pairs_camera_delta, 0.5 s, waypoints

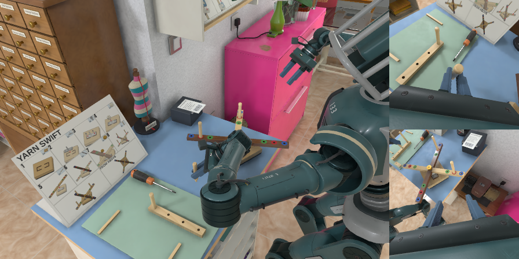R 386 -216 1275, -58 72 39, -24 -61 75, 55. L 3 151 1044, -64 54 55, 11 -64 76, 12. Base. Camera 909, -6 -77 -64

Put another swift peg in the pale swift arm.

R: position x=+0 y=-1 z=+0 | L: position x=+97 y=-49 z=+39 rotation rx=-0.2 ry=-2.7 rz=-2.6 grip=-12 | base forward=+0 left=+0 turn_left=+0.0
